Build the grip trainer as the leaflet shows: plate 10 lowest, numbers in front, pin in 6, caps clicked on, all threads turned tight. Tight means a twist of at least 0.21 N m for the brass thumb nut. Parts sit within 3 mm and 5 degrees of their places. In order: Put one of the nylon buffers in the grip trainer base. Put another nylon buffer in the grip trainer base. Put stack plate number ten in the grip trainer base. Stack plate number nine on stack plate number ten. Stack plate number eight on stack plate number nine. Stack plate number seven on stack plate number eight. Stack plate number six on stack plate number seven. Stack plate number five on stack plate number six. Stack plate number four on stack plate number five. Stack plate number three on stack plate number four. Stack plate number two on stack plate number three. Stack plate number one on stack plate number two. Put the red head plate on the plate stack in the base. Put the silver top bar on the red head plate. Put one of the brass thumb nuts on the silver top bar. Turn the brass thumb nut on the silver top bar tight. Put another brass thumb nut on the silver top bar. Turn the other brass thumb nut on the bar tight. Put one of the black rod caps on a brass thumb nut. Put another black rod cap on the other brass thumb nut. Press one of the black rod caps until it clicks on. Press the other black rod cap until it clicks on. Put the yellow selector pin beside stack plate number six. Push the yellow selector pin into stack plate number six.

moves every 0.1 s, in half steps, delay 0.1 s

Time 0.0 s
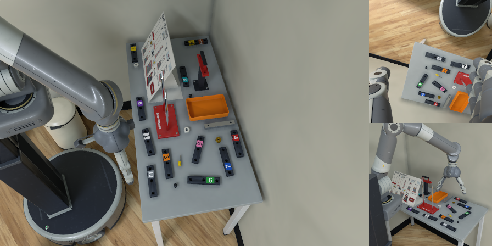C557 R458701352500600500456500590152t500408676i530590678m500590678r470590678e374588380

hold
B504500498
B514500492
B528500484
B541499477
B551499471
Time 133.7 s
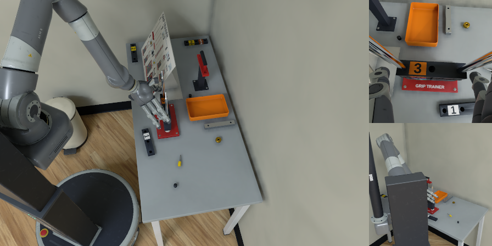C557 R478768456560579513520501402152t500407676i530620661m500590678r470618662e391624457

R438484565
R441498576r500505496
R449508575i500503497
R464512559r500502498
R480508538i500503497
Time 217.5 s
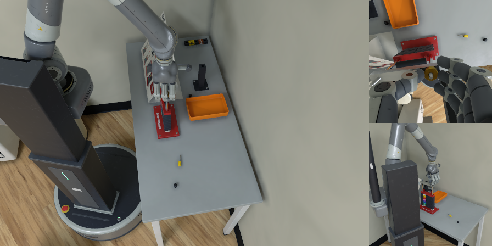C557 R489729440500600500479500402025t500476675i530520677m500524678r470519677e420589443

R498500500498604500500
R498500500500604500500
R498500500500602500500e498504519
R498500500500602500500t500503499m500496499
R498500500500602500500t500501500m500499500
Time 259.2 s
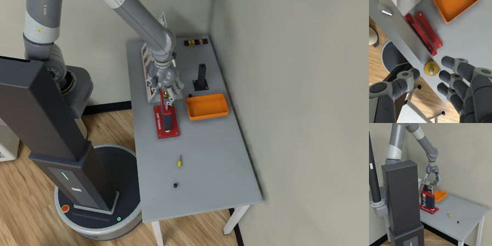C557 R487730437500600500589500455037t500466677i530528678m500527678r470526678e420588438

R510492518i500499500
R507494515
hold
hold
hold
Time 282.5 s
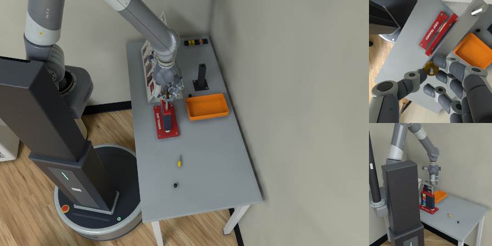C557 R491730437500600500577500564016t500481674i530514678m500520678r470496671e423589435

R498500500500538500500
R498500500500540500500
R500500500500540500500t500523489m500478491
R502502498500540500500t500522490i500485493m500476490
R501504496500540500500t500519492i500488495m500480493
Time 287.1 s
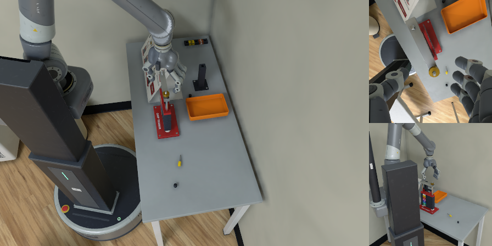C557 R487715449500600500599500485104t500436677i530564679m500564679r470564679e410585437

R476474576500428500500t500473500i500525499m500523500r500522500
R467492582500426500500t500481500i500514500
R460508587500426500500t500490500i500509500m500509500r500509500
R457520590500426500500t500494499i500504500m500506499r500506499
R453528591500426502500
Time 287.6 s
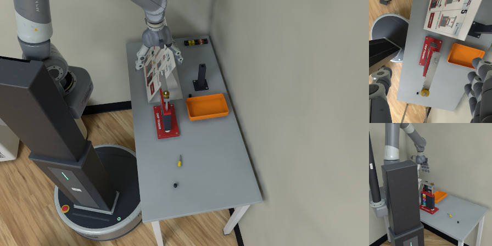C557 R478714472501600500585500553152t500410677i530590678m500588679r470587678e406585439

R451530591500426502500
R451530593500426500500m500501500r500502500
R453530593502426500500r500501500
R453530591502428502500
R453530591502428502500
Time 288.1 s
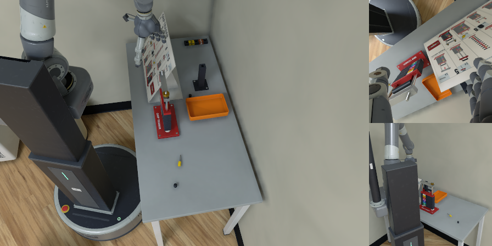C557 R464722498500600499528501596152t500407676i530591678m500591678r470591678e410587449

R451532591502426500500
R451530591502426500500
R453530591502426500500e527522544
R453530591502426500500
R453530591502428500500
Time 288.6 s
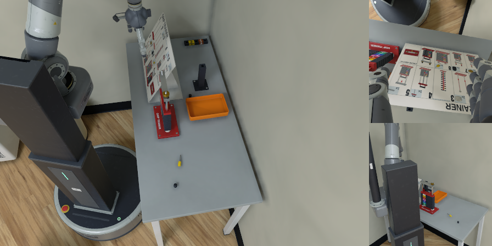C557 R451731524500600499457501590152t500407676i530591678m500591678r470591678e416593462

R451530593502428502500
R453530591500426500500
R455530591502426500500
R453530591502426502500
R451530591502426500500
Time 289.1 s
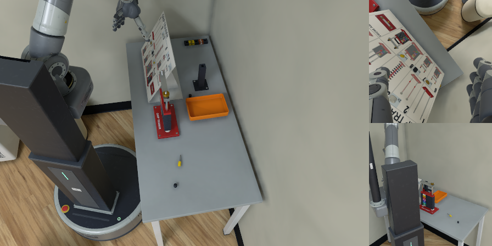C557 R437739549500600499408500539152t500407676i530591678m500591678r470591678e422604478

R453530591502428500500
R458534586502434500500
R468542576502444500500
R478552564502458500500
R489560555502470500500
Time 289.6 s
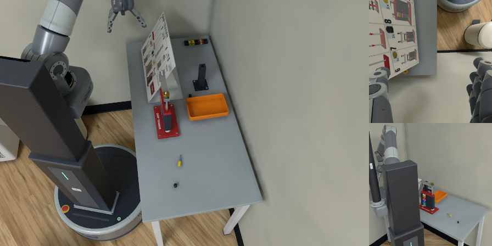C557 R427751572500600499402500481152t500407676i530591678m500591678r470591678e424620494

R497566547502480500500
R504570542502484500500
R506570540502486502500
R506570538502488500500
R503564536502490500500
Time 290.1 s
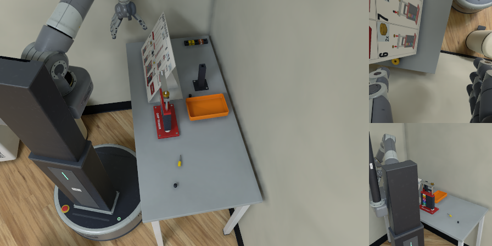C557 R427770584500600499406500465152t500407676i530591678m500591678r470591678e426640506

R502556532502490500500
R504540522502492500500
R503526514502496500500
R500510508502498500500
hold
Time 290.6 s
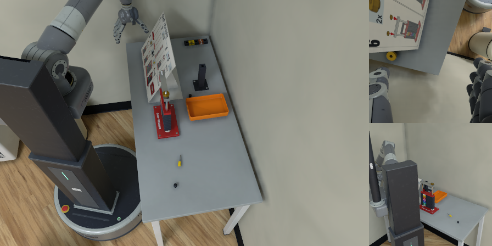C557 R428780589500600500409500459152t500407676i530591678m500591678r470591678e426651511

hold
hold
R506512501
R515528503
R523544504
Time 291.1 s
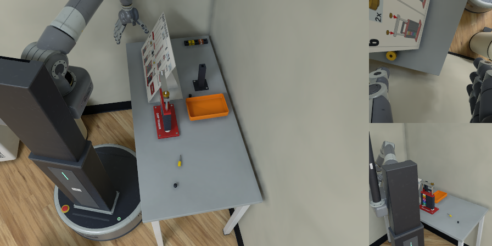C557 R429783590500600500409500459152t500407676i530591678m500591678r470591678e426654511

R525554505
R523558504
R519556502
R513546502
R506536501
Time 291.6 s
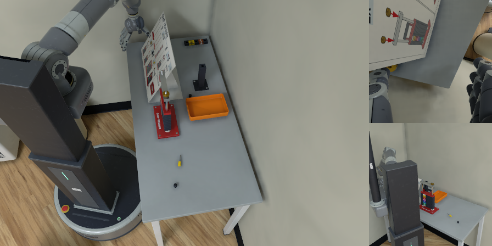C557 R435797591500600500409499459152t500407676i530591678m500591678r470591678e428667514

R500524502
R498514500
R500506500
hold
hold
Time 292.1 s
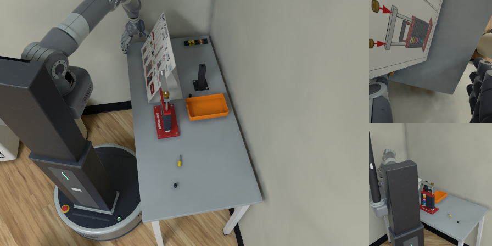C557 R435801591501600501409501459152t500407676i530591678m500591678r470591678e427670514

R498502498
R495502497
R489502494
R482502491
R473502489t500503501
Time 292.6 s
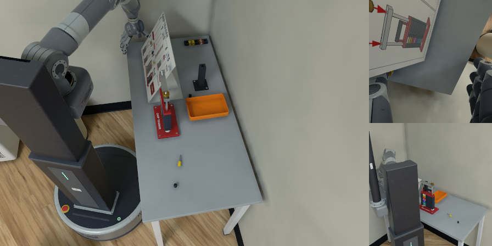C557 R433801590501600501409501459152t500405675i530591678m500591678r470591678e427668514

R467502486
R460502486
R458500482t500504502
R456500482t500504502
R456502482t500505502
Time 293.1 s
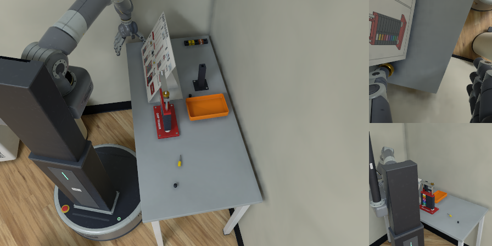C557 R423801586501600501409501459152t500406675i530591678m500591678r470591678e423663515

R458502482
R458502482
R458502484t500504502
R464502485t500504502
R473502489
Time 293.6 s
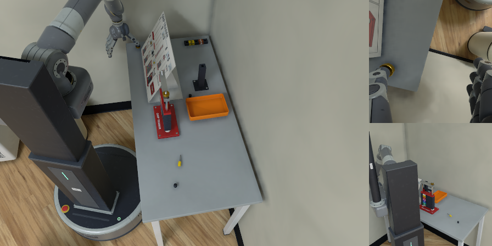C557 R411801582501600501409501459152t500407675i530591678m500591678r470591678e418658516

R482500491
R491494496
R498486498t500504502
R500470500
R502458502t500499500
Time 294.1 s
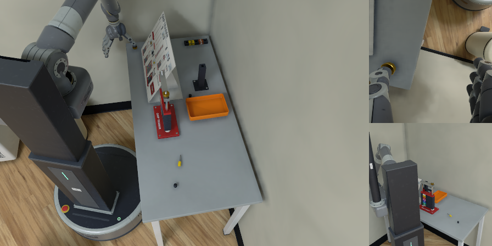C557 R409797581500600500409500459152t500410677i530591678m500591678r470591678e417654515

R502458502t500497499
R500470500
R500484500
R500496500
hold
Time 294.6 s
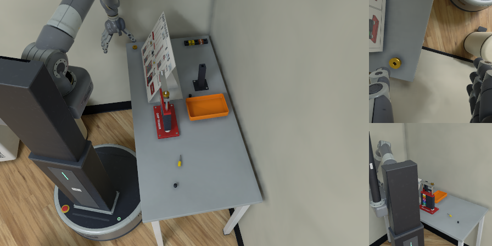C557 R409791581500600500409500459152t500407676i530591678m500591678r470591678e418649513

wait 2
R502500502
R505498503
R507498503
R509500502500502500500
R509500502t500504500i500495500m500496500r500495500
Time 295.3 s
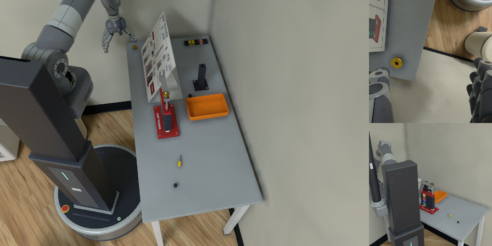C557 R410790581500600500408500460152t500407676i530591678m500591678r470591678e419650513

R511500504500502500500t500512500i500488500m500488500r500488500
R511500506500502500500m500488500r500488500
R513500505500504500500t500509499i500490499m500489500r500489500
R514498507500504500500t500507499i500490500m500489500r500489500
R516498507500504500500t500506499i500489500m500489500r500489500
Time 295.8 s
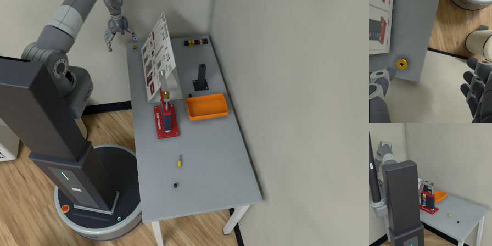C557 R414790583500600500407500462130t500421676i530575678m500574679r470574678e420651513

R518498507500506500500t500506500i500489500m500489500r500489500
R520498508500506500500t500507500i500489500m500489500r500489500
R520498510500506500500t500508500i500489500m500489500r500488500
R520498510500508500500t500509500i500489500m500489500r500488500
R520498508500510500500t500509500i500489500m500489500r500488500
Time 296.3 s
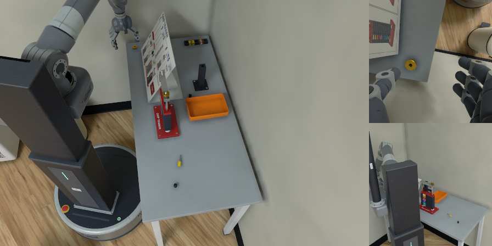C557 R419790585500600500405500468103t500431676i530558678m500557678r470556678e422653513

R520500508500510500500t500510500i500489500m500489500r500488500
R522498510500508500500t500510500i500488500m500489500r500488500
R520498508500508500500t500511500i500488500m500488500r500488500
R518498509502508500500t500511500i500488500m500488500r500488500
R516500507502506498500t500510500i500488500m500488500r500488500
